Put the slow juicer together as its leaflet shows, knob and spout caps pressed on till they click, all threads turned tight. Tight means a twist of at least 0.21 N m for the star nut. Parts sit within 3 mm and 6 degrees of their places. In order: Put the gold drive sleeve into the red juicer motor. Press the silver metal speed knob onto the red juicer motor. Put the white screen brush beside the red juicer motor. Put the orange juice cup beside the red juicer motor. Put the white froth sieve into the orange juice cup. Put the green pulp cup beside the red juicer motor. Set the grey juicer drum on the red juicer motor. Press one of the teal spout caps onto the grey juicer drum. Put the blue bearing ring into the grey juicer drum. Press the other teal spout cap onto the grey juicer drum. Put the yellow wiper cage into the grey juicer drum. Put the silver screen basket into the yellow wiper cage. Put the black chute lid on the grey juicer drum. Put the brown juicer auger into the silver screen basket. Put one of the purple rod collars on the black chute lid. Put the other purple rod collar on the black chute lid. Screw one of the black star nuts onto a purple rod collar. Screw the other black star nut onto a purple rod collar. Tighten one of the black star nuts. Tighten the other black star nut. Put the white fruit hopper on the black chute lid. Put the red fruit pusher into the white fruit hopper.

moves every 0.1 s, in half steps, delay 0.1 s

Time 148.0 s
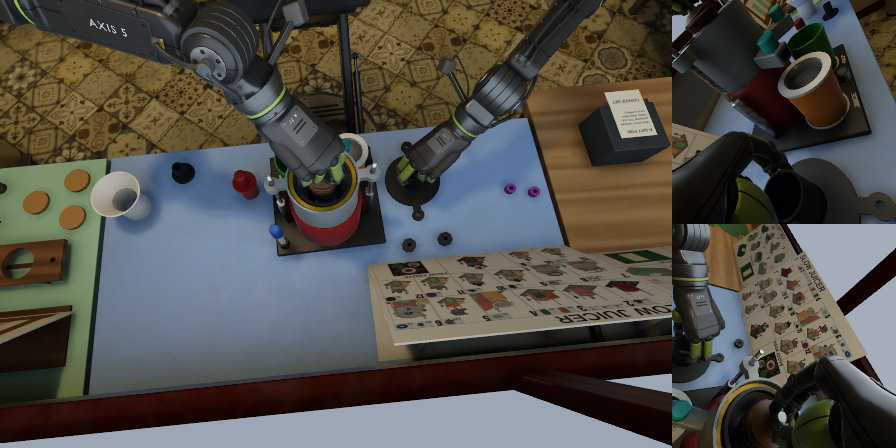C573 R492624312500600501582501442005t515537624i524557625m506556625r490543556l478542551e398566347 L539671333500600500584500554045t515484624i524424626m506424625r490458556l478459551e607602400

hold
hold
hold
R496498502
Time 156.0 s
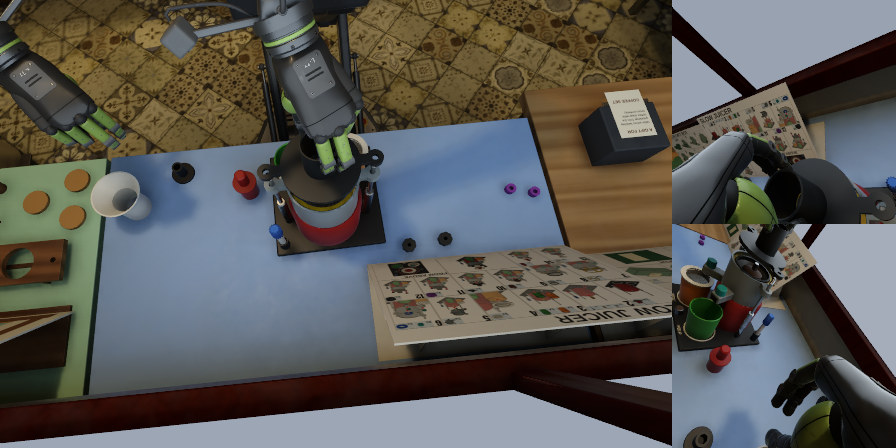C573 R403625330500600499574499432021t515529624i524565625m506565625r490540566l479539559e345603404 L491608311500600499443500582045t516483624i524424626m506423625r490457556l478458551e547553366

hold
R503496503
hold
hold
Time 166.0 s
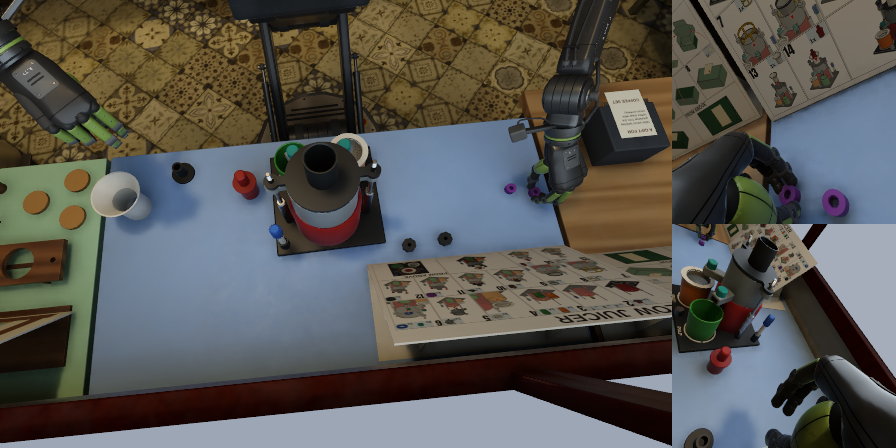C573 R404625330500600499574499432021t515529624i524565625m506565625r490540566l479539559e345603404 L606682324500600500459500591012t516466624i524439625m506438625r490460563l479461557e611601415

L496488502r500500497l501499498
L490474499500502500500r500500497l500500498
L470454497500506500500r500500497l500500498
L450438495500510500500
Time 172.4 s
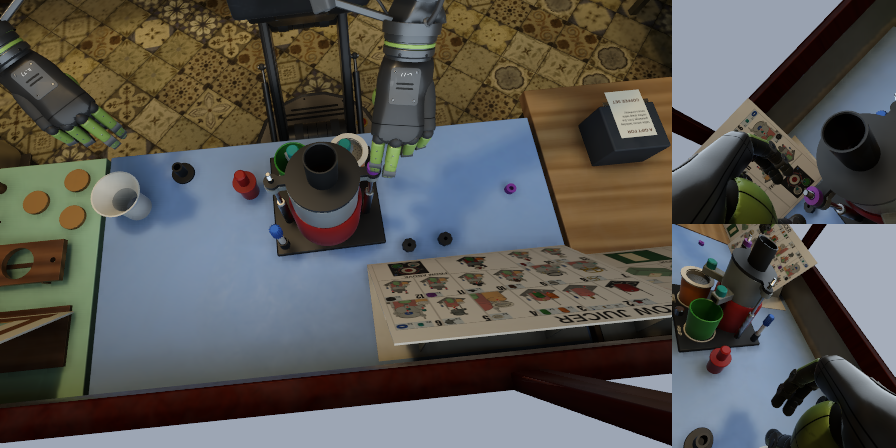C573 R404625330500600499574499432021t515529624i524565625m506565625r490540566l479539559e345603404 L516617316502600498510501600039t515480624i524426625m507426626r490460562l479461557e585568378

L580552511r500500502l500500502
L584562512r500500502
L583562514r500500502e552548553
L583562514501500501500e545540558
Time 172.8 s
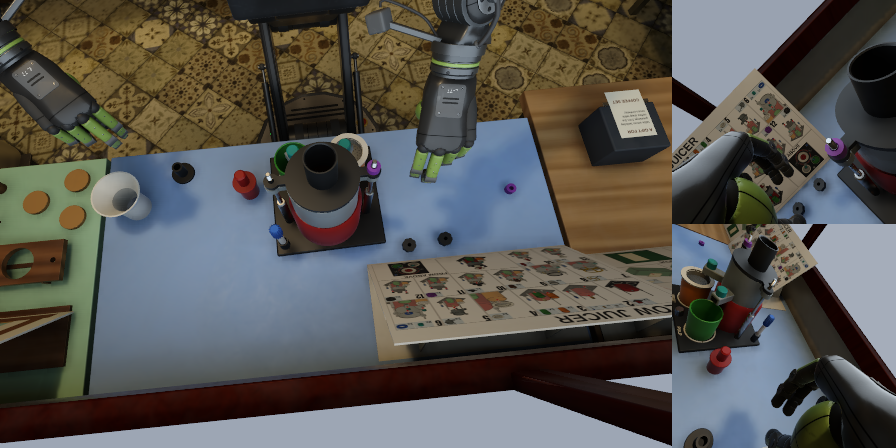C573 R404625330500600499574499432021t515529624i524565625m506565625r490540566l479539559e345603404 L533628318502600499510501600039t515480624i524426625m506426626r490460565l479461560e596577387

L583562514
L583562514
L583562514
L583562514
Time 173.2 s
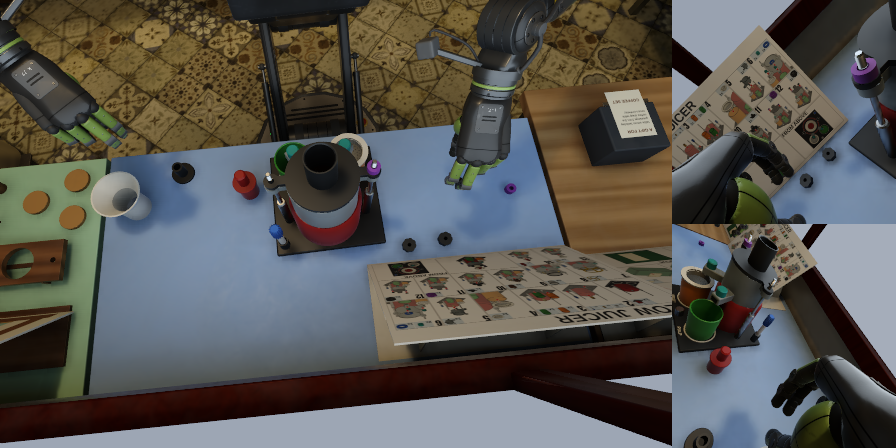C573 R404625330500600499574499432021t515529624i524565625m506565625r490540566l479539559e345603404 L551642320501600499510501600039t515480624i524426625m506426626r490460566l479461560e605587399

L583562514
L583562514
L581562512
L583562514501500501500
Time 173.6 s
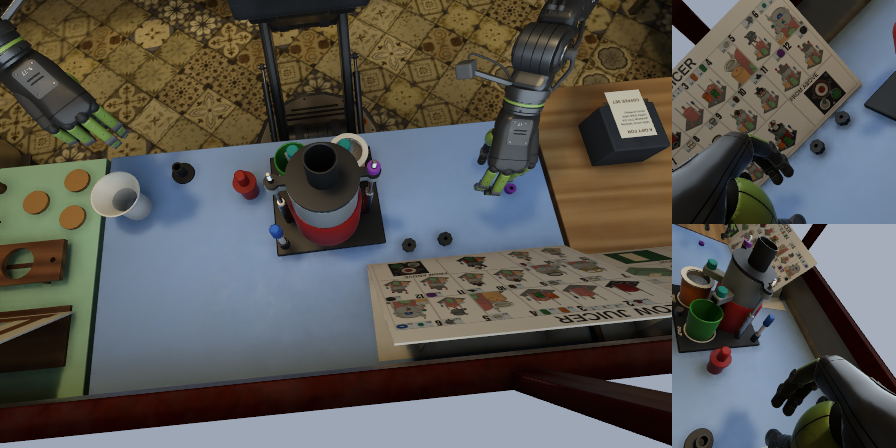C573 R404625330500600499574499432021t515529624i524565625m506565625r490540566l479539559e345603404 L569656323501600499510501600039t515480624i524426625m506426626r490460566l479461560e610595411

L583562514
L581562512
L575558513
L560546509e503504511
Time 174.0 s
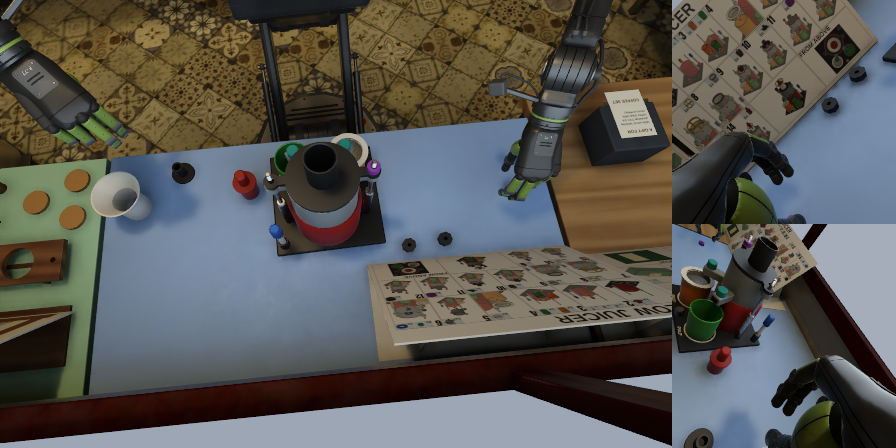C573 R404625330500600499574499432021t515529624i524565625m506565625r490540566l479539559e345603404 L586670326500600500510500599039t515480624i524426625m506426626r490460566l479461560e612600419

L540530507e502500504
L520514502e501500501
hold
L500496500
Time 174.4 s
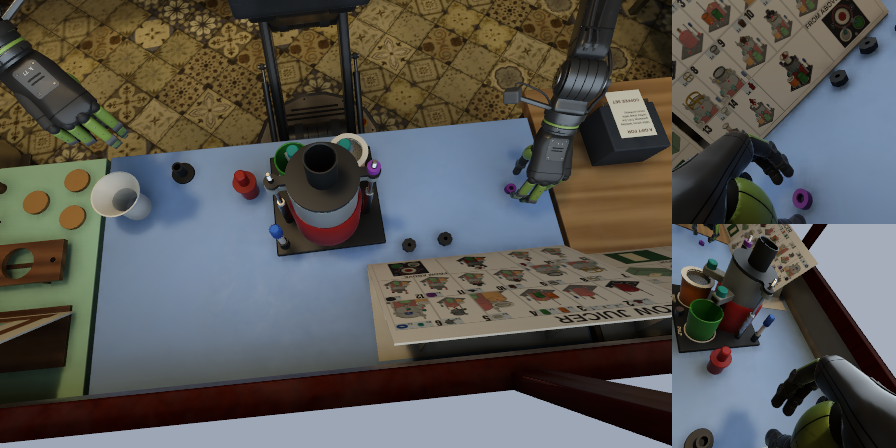C573 R404625330500600499574499432021t515529624i524565625m506565625r490540566l479539559e345603404 L594676327500600500510500600039t515480624i524426625m506426626r490460566l479461560e612601420

hold
L499500501t500495500i500505500m500506500
L497512500
L496526499499502501500t500495500i500505500m500506500
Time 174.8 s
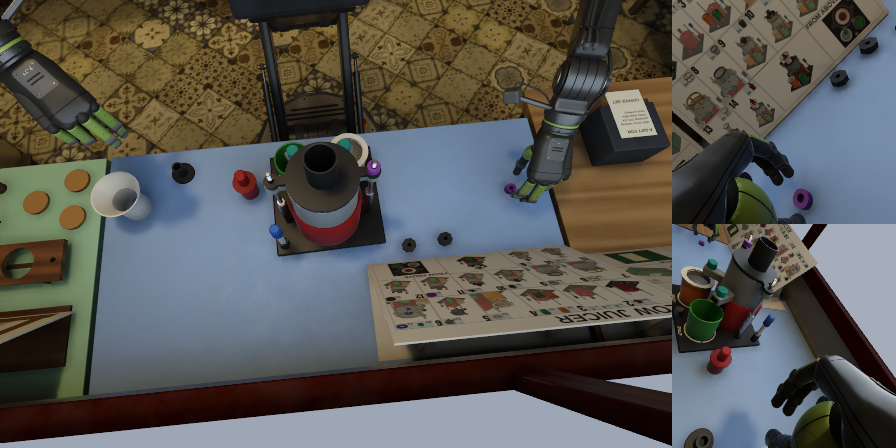C573 R404625330500600499574499432021t515529624i524565625m506565625r490540566l479539559e345603404 L594676327500600500510500600034t515478624i524429625m506429626r490460566l479461560e612601420

L496528499t500496500i500505500m500506500
L497524500500500500500t500496500i500505500m500506500
L500512500t500496500i500505500m500506500
Lt500496500i500505500m500506500
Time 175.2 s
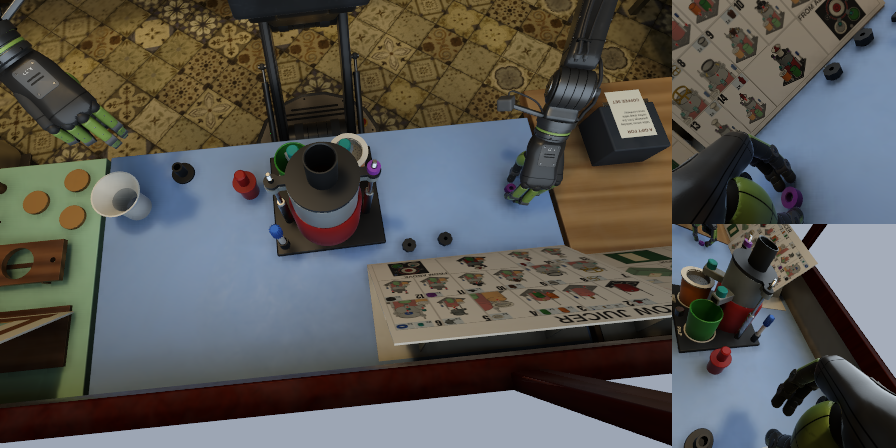C573 R404625330500600499574499432021t515529624i524565625m506565625r490540566l479539559e345603404 L593682326500600500511500599022t515473624i524435625m506436626r490460566l479461560e612602418

Lt500496500i500505500m500506500
Lt499500500i500505500m500501500
Li500505500m500500499
Li500506500
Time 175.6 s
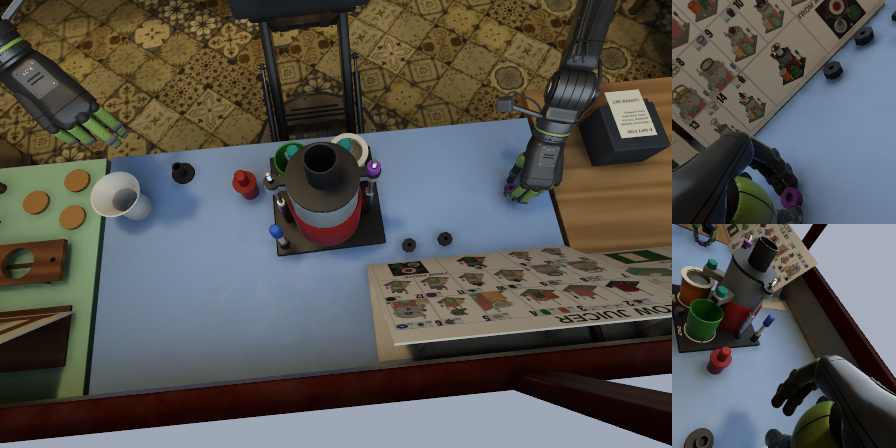C573 R404625330500600499574499432021t515529624i524565625m506565625r490540566l479539559e345603404 L593682326500600499510501599017t515472625i524441626m507439626r490460566l479461560e611602418

Li500506500
Lt501494499i499502499m500503499
Lt502488497i499502498m500505498r500499498l500500498
Lt502484496i498504498m499507498r500500497l501500497
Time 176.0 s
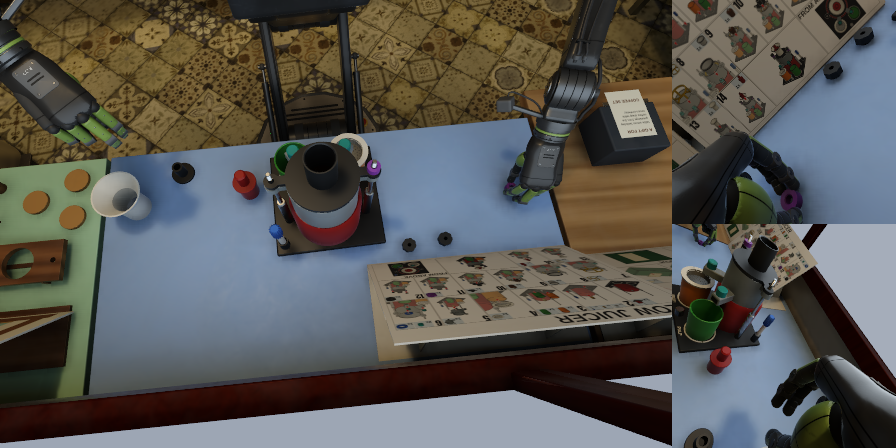C573 R404625330500600499574499432021t515529624i524565625m506565625r490540566l479539559e345603404 L593682326500600500510501599015t514472625i524444626m507440625r490460566l479461560e611602418

Lt502486496i499505498
Li499506498r500500497l501499497
Lt501488497i499507497r500500497
L499498499m500507497l500500498
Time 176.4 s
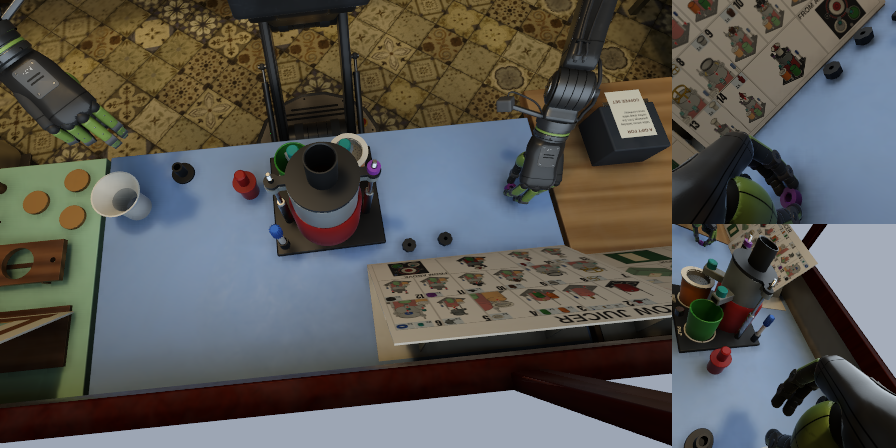C573 R404625330500600499574499432021t515529624i524565625m506565625r490540566l479539559e345603404 L593682326500600500510501599013t515470624i524443626m506440626r490460562l479460556e611602418

Lr500500497l500500498
hold
L499500501i498505498m500506497r500499497l500499498
hold
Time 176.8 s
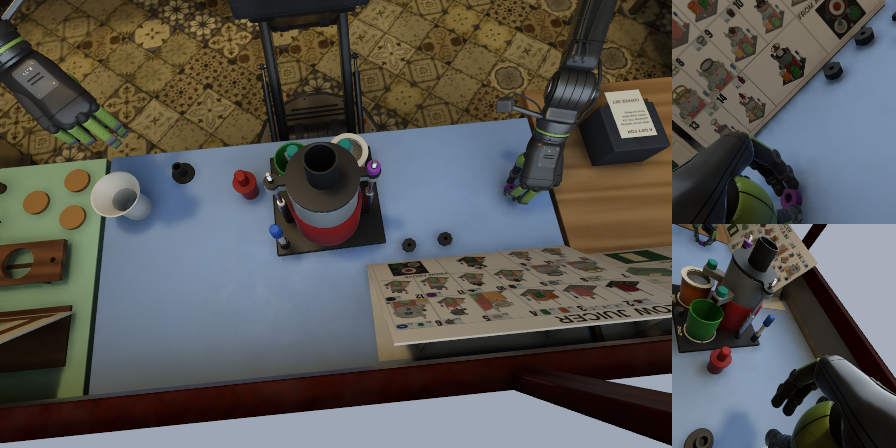C573 R404625330500600499574499432021t515529624i524565625m506565625r490540566l479539559e345603404 L593682326500600500510501599013t515470624i524443625m506441625r490460559l479460554e611602418

L499492501
L500480500r499499499l500499498
L499456499
L493428499
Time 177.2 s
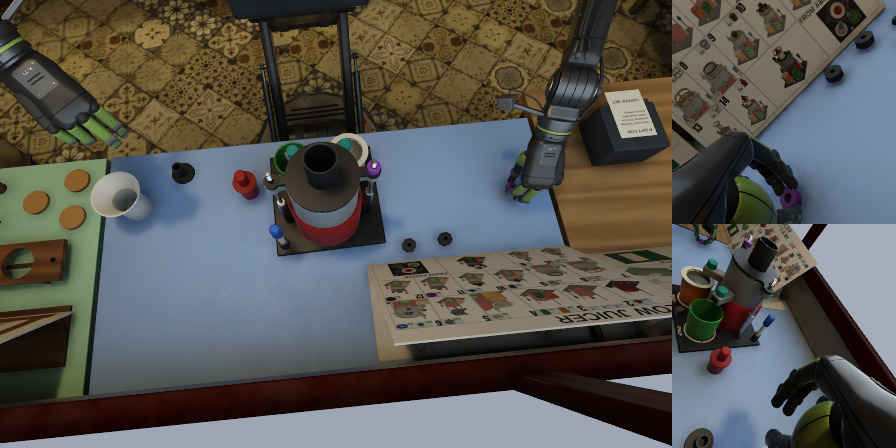C573 R404625330500600499574499432021t515529624i524565625m506565625r490540566l479539559e345603404 L593679326500600500510500599014t515470624i523443625m506441625r490459557l478459552e612602418

L477412498500502500500t500487496r500499499
L456410495500504500500
Re499500499 L437414491500506500500t500486496i499507498m500507497r500499499e500480489
L426418489500508500500t501484496m500508497e496476477
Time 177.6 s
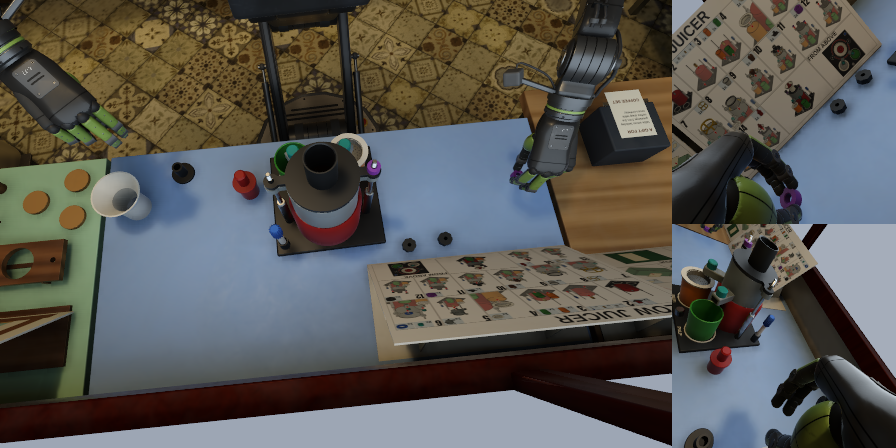C573 R404625330500600499574499432021t515529624i524565625m506565625r490540566l479539559e345603404 L586661325500600499512501599013t515470624i523443625m506440625r490458556l478459551e612600422

L422420490501508499500t501483495i499508497m500509496e495474468
L422422490501508499500t501485496i499507498m500508497e493470463
L419422488500508500500t501484495i498508497m499509496
L416428488500508500500t501485496i498506498m499508497
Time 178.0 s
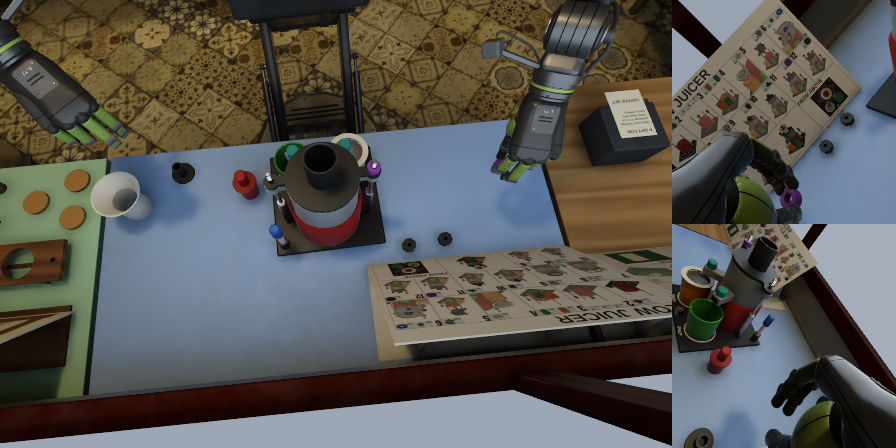C573 R404625330500600499574499432021t515529624i524565625m506565625r490540566l479539559e345603404 L569644323501600499518501598013t515470624i524443625m507440625r490457556l478459551e611594415

L412434486500508500500t500488497i499505498m499507497
L406442487500508500500
L403446487500508500500
L403448487500508500500e464452436
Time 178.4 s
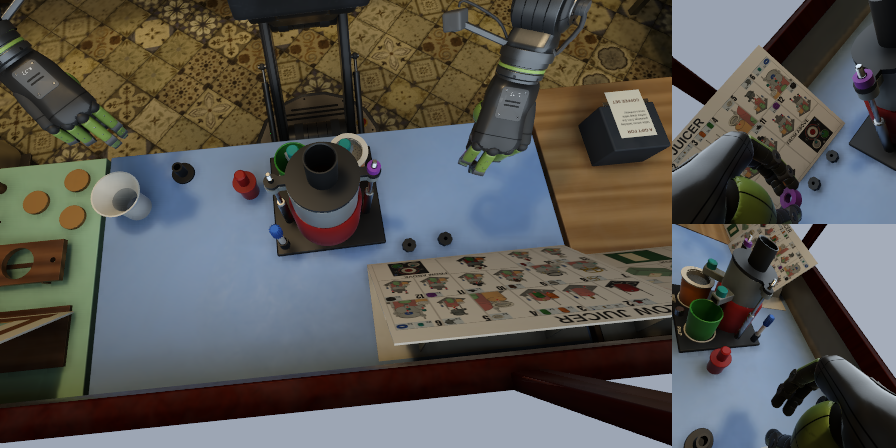C573 R404625330500600499574499432021t515529624i524565625m506565625r490540566l479539559e345603404 L550630320501600499524501597013t514470625i524443625m506440625r490457556l478459551e607586403

L403448487499508501500e457450438
L403448487499508501500e452452440
L402450488500508500500e447454440
L405448488499508499500e441454443
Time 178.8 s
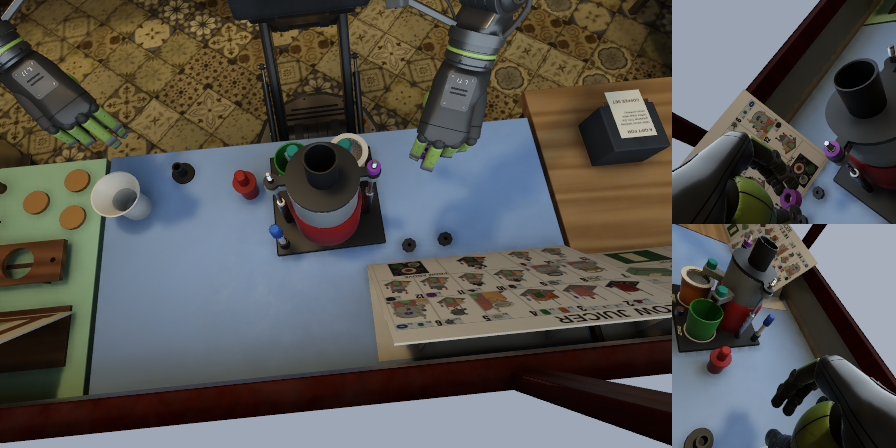C573 R404625330500600499574499432021t515529624i524565625m506565625r490540566l479539559e345603404 L528619317501600499530501595013t514470625i524443625m506440625r490457556l478459551e598576390

L403448490499508499500e436456446
L405448488499508501500e432460450
L402456488499508501500e426462453
L400466487500508500500t502488497
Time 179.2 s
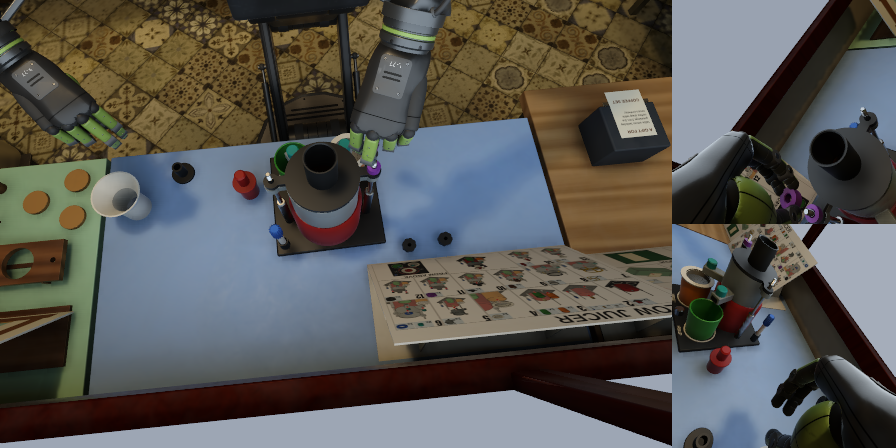C573 R404625330500600499574499432021t515529624i524565625m506565625r490540566l479539559e345603404 L507609314502600499535501594013t514470625i524443625m506440625r490457556l478459551e584566378

L398476487499508499500
L395488487497508500500
L398498487499506501500t502486496i498506498m500508497e414488461
L405508488499506501500m500507497e417494466
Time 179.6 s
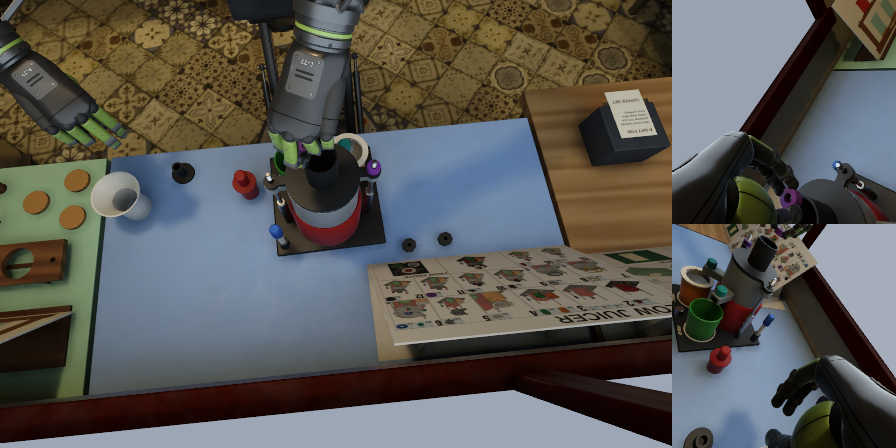C573 R404625330500600499574499432021t515529624i524565625m506565625r490540566l479539559e345603404 L484605311503600498541501591013t515470625i524443625m506440625r490457556l478459551e566561367

L426526492499506501500t501485495m500508496e435506473
L457554496t501483495i499507498m499509496e464520477
L484562499i499508497
L499548501t501488497i499506498m500507497
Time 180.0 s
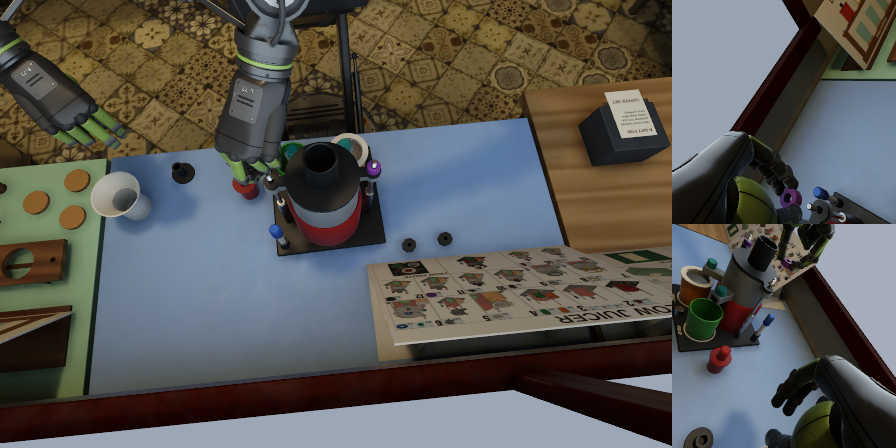C573 R404625330500600499574499432021t515529624i524565625m506565625r490540566l479539559e345603403 L469613309502600498543501590013t515470624i524443626m506441625r490457556l478459551e552562361

L503526503
L503510503
Li499505498
hold
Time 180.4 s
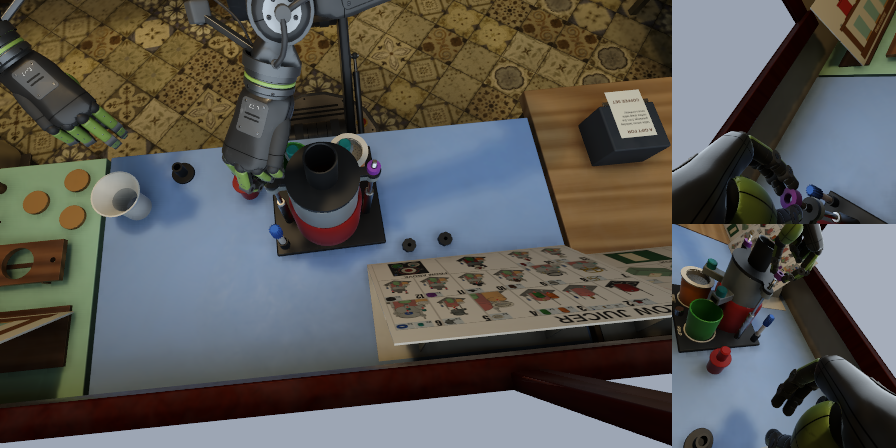C573 R404625330500600499574499432021t515529624i524565625m506565625r490540566l479539559e345603403 L470619309502600498543501590013t515470625i524443625m507441625r490457556l478459551e552565360

hold
hold
hold
L504496504
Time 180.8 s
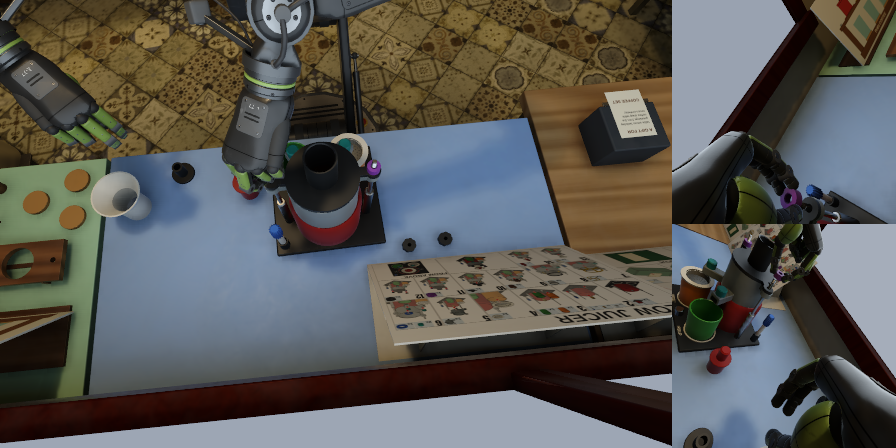C573 R404625330500600499574499432021t515529624i524565625m506565625r490540566l479539559e345603404 L470619309502600498543501590013t515470625i524443625m507441625r490457556l478459551e552565360

hold
hold
hold
L503500503500500497500
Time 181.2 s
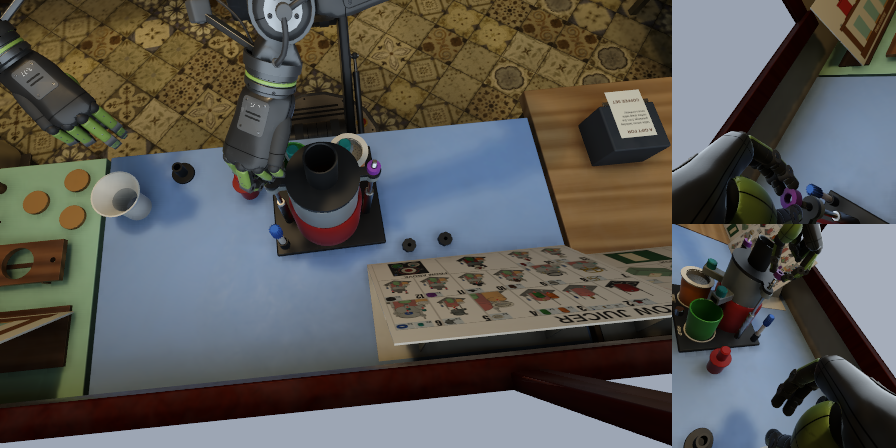C573 R404625330500600499574499432021t515529624i524565625m506565625r490540566l479539559e345603403 L470619309502600498543501590013t515470625i524443625m507441625r490457556l478459551e552565360

L503504503
L502508504
L502510504500502500500
L503510503
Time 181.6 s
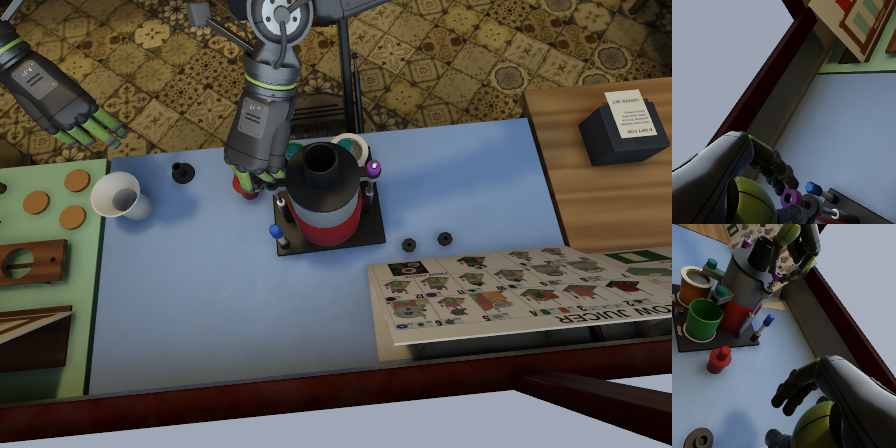C573 R404625330500600499574499432021t515529624i524565625m506565625r490540566l479539559e345603403 L470620309503600498544501590013t515470625i524443625m507441625r490457556l478459551e552565360

L503510503500500500500
L503508503
L501508501
L501510501
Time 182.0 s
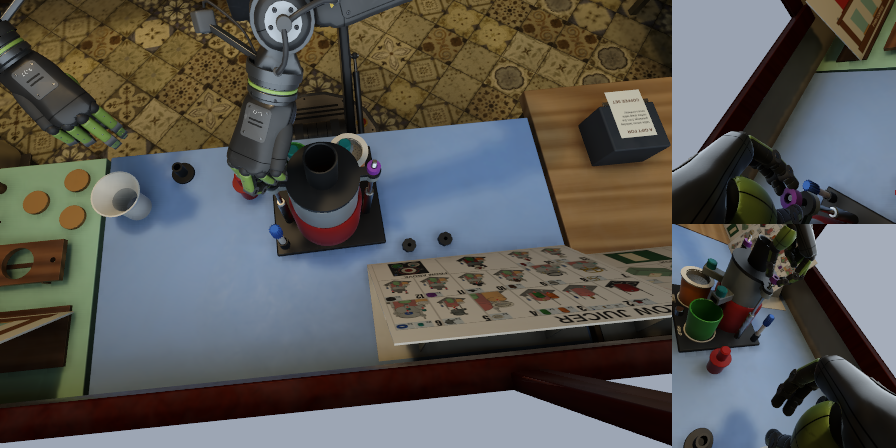C573 R404625330500600499574499432021t515529624i524565625m506565625r490540566l479539559e345603403 L470623309503600498544500590013t515470625i524443625m507441625r490457556l478459551e552566359

L500510503
L502508504
L503508503
L503510503
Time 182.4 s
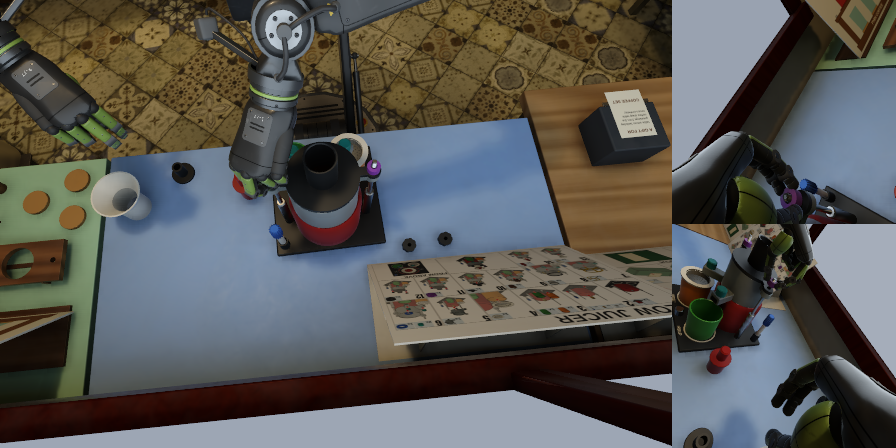C573 R404625330500600499574499432021t515529624i524565625m506565625r490540566l479539559e345603403 L470625309503600498544500590013t515470625i524443625m507441625r490457556l478459551e552567358

L501510501
L501506501
hold
hold
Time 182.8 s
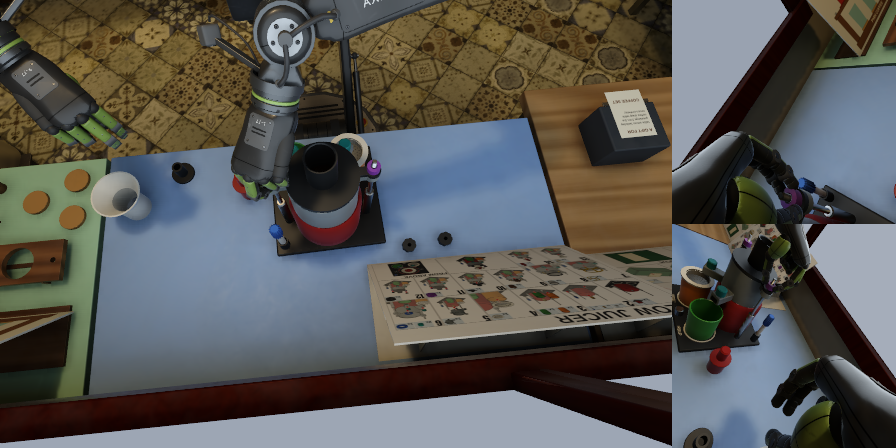C573 R404625330500600499574499432021t515529624i524565625m506565625r490540566l479539559e345603404 L470627309503600498544500590013t515470625i524443625m507441625r490457556l478459551e552568358

Li499504499m499507497
L503498503500498500500t500494499i499502500m500503499
Lt500501500i500499500m500499500
Lt500503500i500498500m500498500
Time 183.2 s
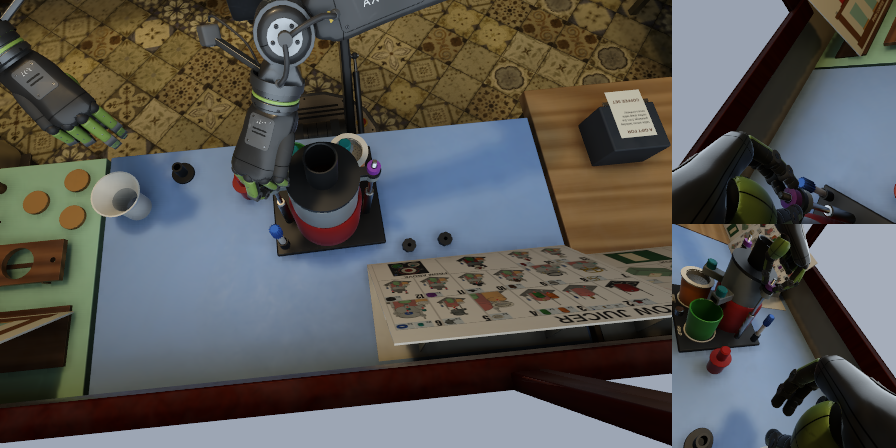C573 R404625330500600499574499432021t515529624i524565625m506565625r490540566l479539559e345603404 L470627309503600498543500590014t515471625i524443626m507440625r490457556l478459551e552568358

L501496501t500504500i500496500m500496500
L501488501t500507500i500489500m500491500r500501502l500501501e494488503
L502476504500502500500t500505500m500492500r500501504l500501503
L502462504t500501500m500495500r500503505l501503504
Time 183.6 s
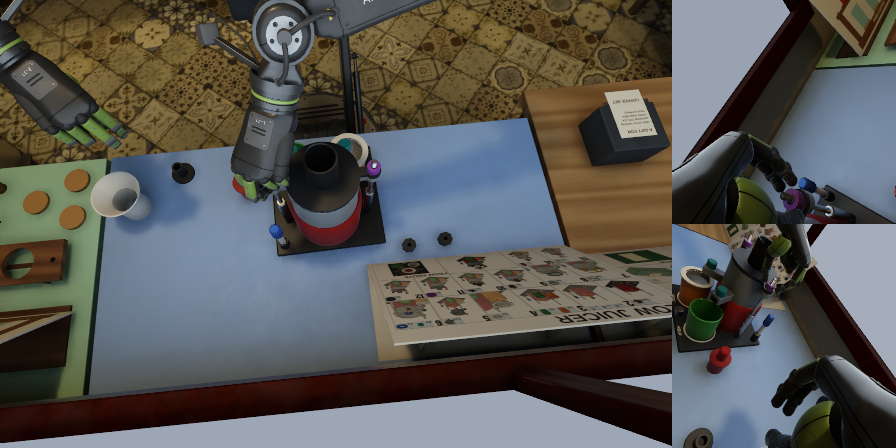C573 R404625330500600499574499432021t515529624i524565625m506565625r490540566l479539559e345603404 L470626309504600498543500590026t515476625i524436626m507434625r490458557l478459551e552567358

L503454503i500498500r500501506l501501506
L501460501l500500504
L501470501r500500504l500500503
Ll500500502
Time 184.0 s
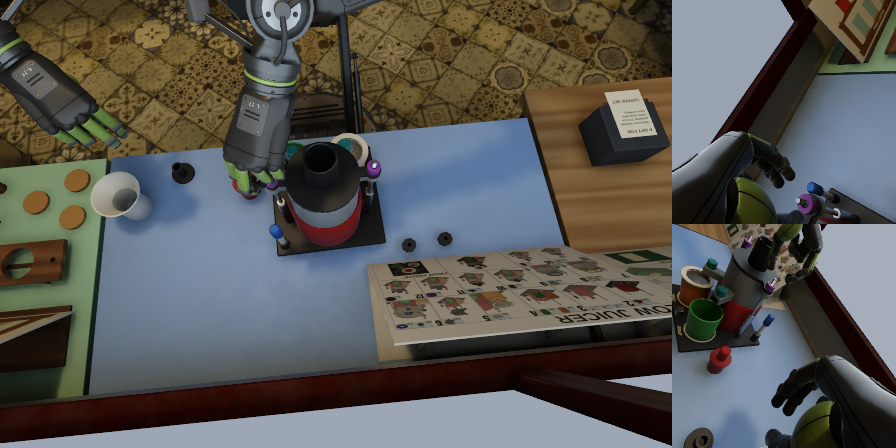C573 R404625330500600499574499432021t515529624i524565625m506565625r490540566l479539559e345603404 L470618309503600498544500590030t515476625i524431626m507431625r490460563l478460557e552564360

L501494501r500500502
Ll501500501
Lr500500501
L502498504
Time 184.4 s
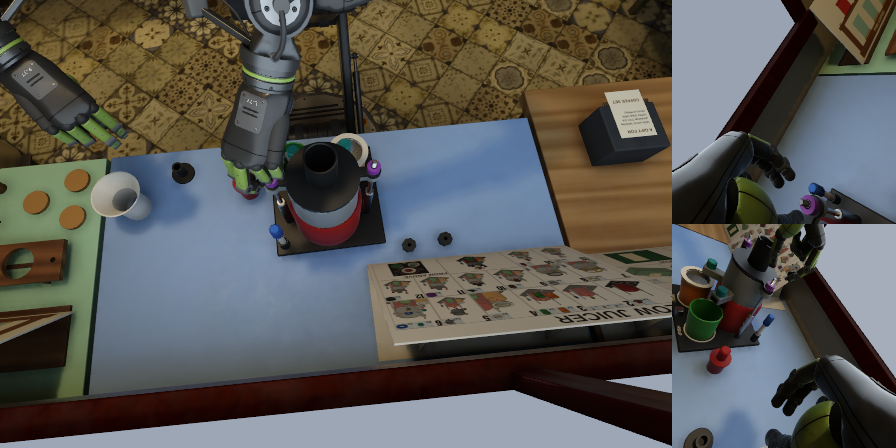C573 R404625330500600499574499432021t515529624i524565625m506565625r490540566l479539559e345603404 L470617309504600498544500590030t515476625i524431626m507431625r490460566l479461559e552564360

hold
Lt500501500i500498500
Lt500508501i500489502m500494501r500501505l500501502
Lt500521501i499476502m499482502r499499525l501502515
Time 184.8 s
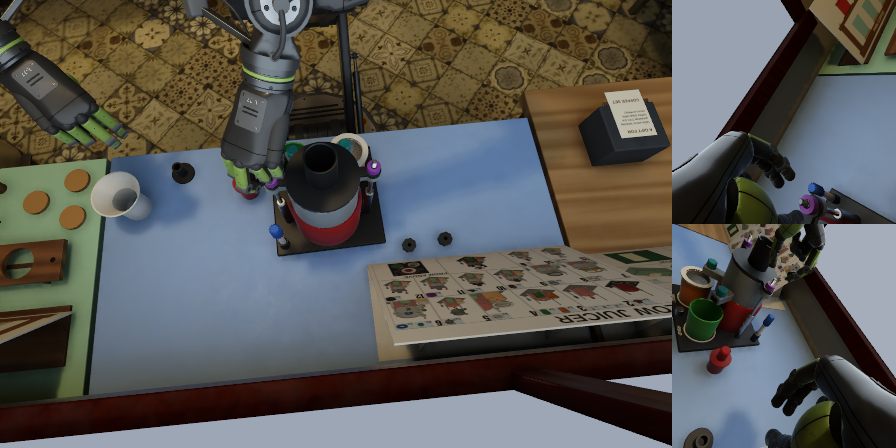C573 R404625330500600499574499432021t515529624i524565625m506565625r490540566l479539559e345603404 L470617309504600498544500590031t515476625i524430626m507431625r490460566l479461559e552564360

Lt500531499i497472500m498473501r497474550l499491538
Lt500529497i497474496m498471499r497446550l493459547
Lm498479498r498436530l492435529
Li499492498l492445507
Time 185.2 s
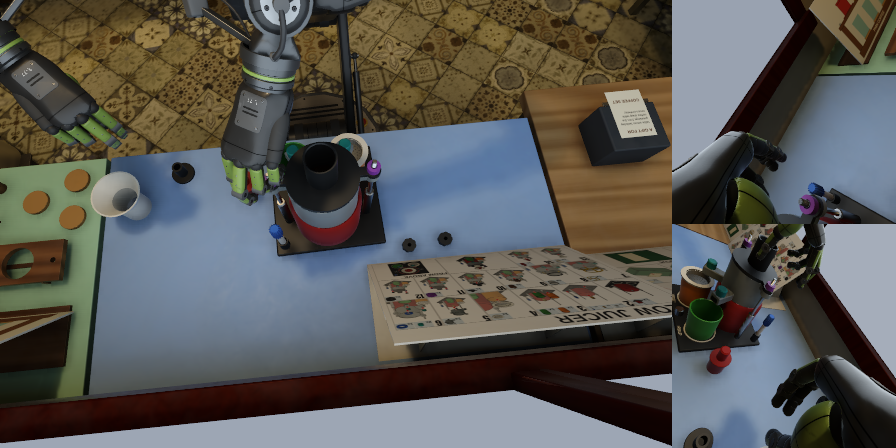C573 R404625330500600499574499432021t515529624i524565625m506565625r490540566l479539559e345603404 L470617309504600498544500590092t515507624i521399625m505401627r487427621l476441606e552564360

Lr501482499l499473495
Lr500493499l500490495
hold
hold
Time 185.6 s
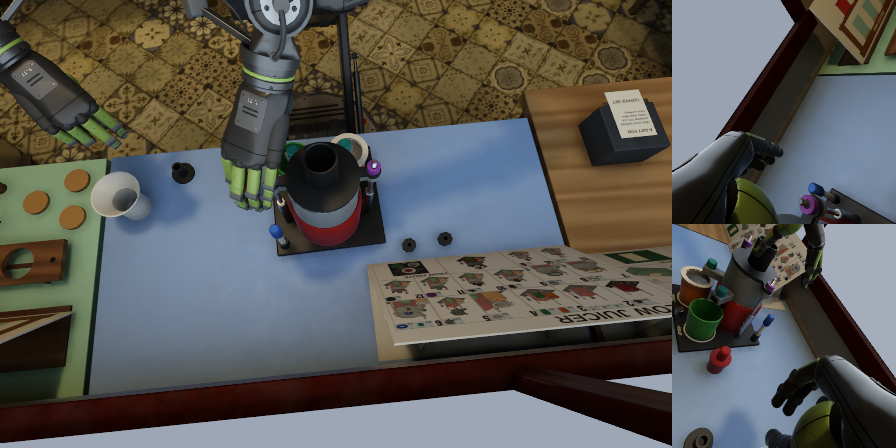C573 R404625330500600499574499432021t515529624i524565625m506565625r490540566l479539559e345603404 L470617309504600498544500590096t515512623i521394624m504394625r488395622l472399604e552564360

hold
hold
hold
L506482497500502500500t500496501i500503501m500502500r500502500l500502501
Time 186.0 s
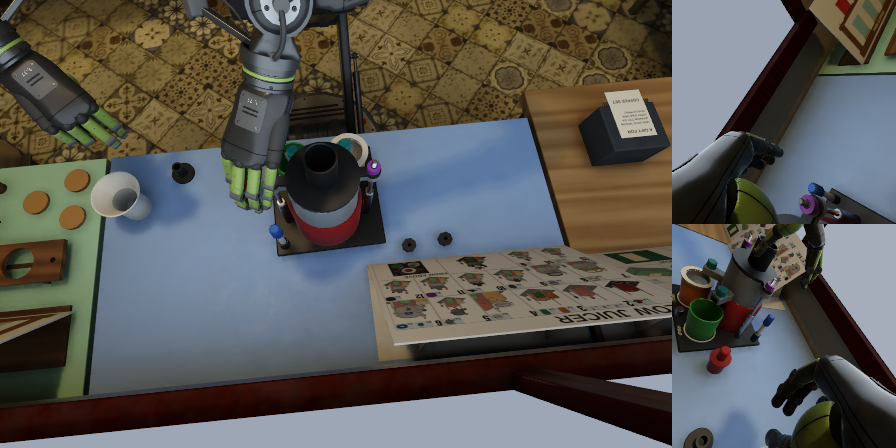C573 R404625330500600499574499432021t515529624i524565625m506565625r490540566l479539559e345603404 L470617309504600498544500590096t515512623i521394624m504394625r487394622l472399604e552564360

L511466488500506500500t500483502i500516502m500512500r500512500l500511505
L526456469500516500500i500515501l500511505
L542454449500524500500t500486501i500512500m500511500r500511500l500512503
L554458436501530501500t500490500i500509499m500512500r500511500l500512501
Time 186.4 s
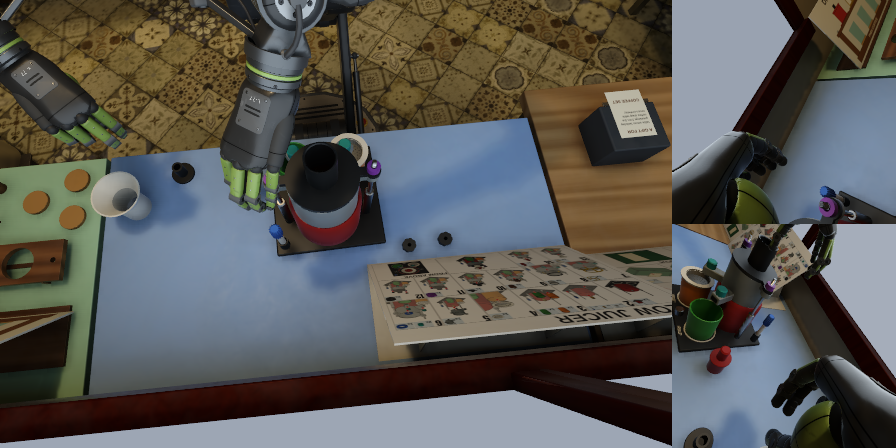C573 R404625330500600499574499432021t515529624i524565625m506565625r490540566l479539559e345603404 L474610304504600498551500586076t515497625i521409626m504405625r487404622l472409609e554564360

L558470434501534501500t500490500i500511500m500512500r500511500l500507500e512530490
L563498447499536501500t500490500i500511500m500512500r500511500l500504500
R500498503 L567526463499538501500t500497500i500505500m500505500r500505500l500502500
L573550477500536500500t500498500i500503500m500505500r500505500
